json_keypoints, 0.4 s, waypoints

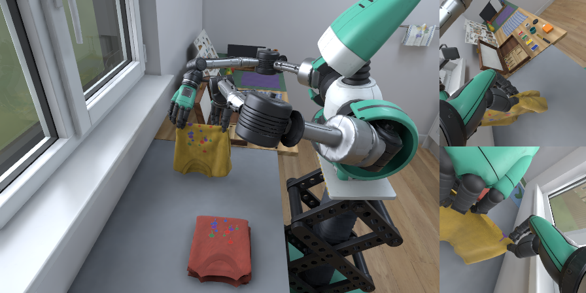R 577 -87 244, 26 10 -96, -2 100 10, 1, tips 13 37 125, 21 52 126, 7 54 128, -13 47 122, -28 49 109. L 420 -92 244, 3 6 -100, 0 100 6, 0, tips 14 -37 124, 21 -52 126, 5 -52 126, -13 -48 122, -28 -49 110. Base. Camera 356 834 783, 7 -83 -56, -99 -11 4
{"right": {"points": [546.2, -98.6, 359.2, 577.4, -97.4, 242.9, 577.0, -76.6, 244.9], "thumb": [13.1, 36.8, 124.7], "index": [21.1, 51.9, 126.0], "middle": [7.3, 53.5, 127.6], "ring": [-12.7, 46.6, 121.8], "little": [-27.8, 48.7, 109.3]}, "left": {"points": [416.5, -99.9, 363.8, 420.3, -82.2, 244.7, 420.2, -102.2, 243.4], "thumb": [14.3, -37.0, 124.4], "index": [21.3, -52.4, 126.3], "middle": [5.1, -51.8, 126.5], "ring": [-12.9, -47.5, 122.1], "little": [-27.8, -49.0, 109.5]}, "base": [0.0, 0.0, 0.000]}

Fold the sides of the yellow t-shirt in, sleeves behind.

{"right": {"points": [545.8, -97.5, 359.8, 577.1, -96.2, 243.5, 576.7, -76.3, 245.4], "thumb": [19.8, 73.2, 106.2], "index": [18.9, 29.2, 114.8], "middle": [5.1, 38.3, 119.6], "ring": [-12.7, 47.3, 121.8], "little": [-27.5, 49.6, 109.3]}, "left": {"points": [416.0, -98.1, 364.0, 420.2, -80.7, 244.9, 420.1, -100.6, 243.6], "thumb": [19.3, -72.6, 106.7], "index": [19.0, -29.6, 115.9], "middle": [5.0, -40.4, 119.7], "ring": [-12.8, -47.4, 121.9], "little": [-27.7, -49.0, 109.5]}}
